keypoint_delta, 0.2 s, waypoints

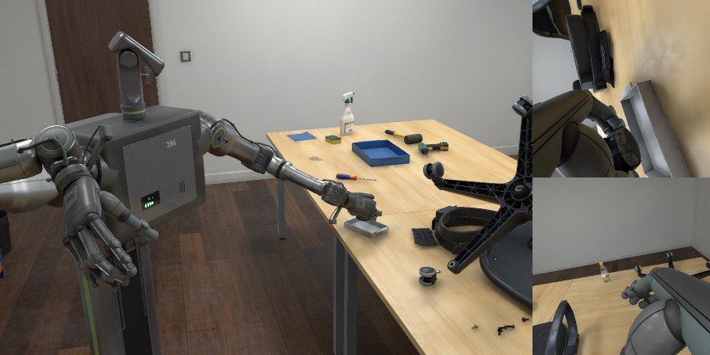R -229 419 844, 71 70 -7, -10 1 -100, 114, tips 18 -13 147, 25 124 148, 5 125 149, -15 125 145, -33 123 122. L 355 899 2068, 14 54 83, -96 -13 25, 46, tips 17 -22 148, 28 -83 150, 8 -88 149, -12 -51 67, -26 -49 61. Camera 963, -1 33 94, 100 4 0

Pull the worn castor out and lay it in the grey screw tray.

R500500500500500500500500500 L499522500514501495485497503t504461489i497523493m499518494r500500500l501501500
